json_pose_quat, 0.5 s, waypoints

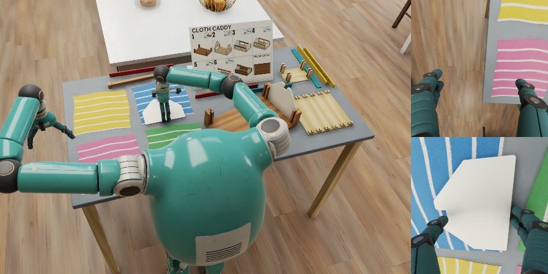R 531 33 887, 11 2 -99, -99 -1 -11, 114, tips 0 -66 145, 12 66 146, -12 65 146. L 345 495 1027, 2 1 -100, 0 -100 -1, 126, tips 0 75 145, 12 -74 147, -12 -74 147. Base. Camera -614 235 2090, 60 -22 -77, -29 -96 5
{"right": {"position": [0.531, 0.033, 0.887], "rotation": [0.043, -0.709, 0.703, -0.032], "gripper": 0.114, "thumb": [0.000, -0.066, 0.145], "index": [0.012, 0.066, 0.146], "middle": [-0.012, 0.065, 0.146]}, "left": {"position": [0.345, 0.495, 1.027], "rotation": [0.003, -1.000, 0.000, -0.010], "gripper": 0.126, "thumb": [0.000, 0.075, 0.145], "index": [0.012, -0.074, 0.147], "middle": [-0.012, -0.074, 0.147]}, "base": [0.000, 0.000, 0.000]}

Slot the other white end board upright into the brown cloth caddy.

{"right": {"position": [0.516, 0.033, 0.899], "rotation": [0.097, -0.705, 0.697, -0.090], "index": [0.012, 0.065, 0.147]}, "left": {"position": [0.394, 0.438, 1.018], "rotation": [0.018, -1.000, 0.000, -0.023]}}
